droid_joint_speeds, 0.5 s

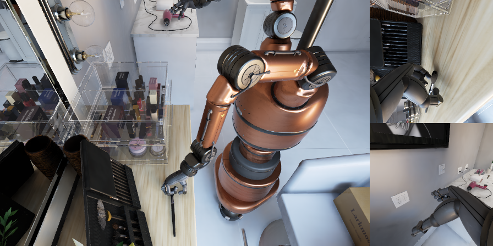R joints -3 7 -26 130 8 -26 40, 499 -356 351, 72 31 -62, 42 -91 4, 81, tips 13 -10 103, 18 89 104, 3 90 105, -11 90 102. L joints 14 61 -26 99 7 -32 -40, 501 451 8, -2 50 -87, -100 -3 1, 15, tips 14 -20 90, 14 -59 91, 5 -37 62, -9 -34 55. Torso joints 329. Camera 474 793 779, -2 -68 -74, -100 2 1

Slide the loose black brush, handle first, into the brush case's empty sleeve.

[0.00, 0.00, 0.00, 0.00, 0.00, 0.00, 0.00, 0.00, 0.000, 0.000, 0.000, 0.000, 0.000, 0.000, 0.000, 0.000, 0.000, 0.000, 0.000, 0.000, 0.01, 0.02, -0.03, -0.13, 0.06, 0.11, 0.00, 0.88, 0.001, -0.009, -0.003, 0.001, 0.011, -0.002, 0.000, 0.000, -0.002, 0.000, 0.000, -0.002, 0.000]
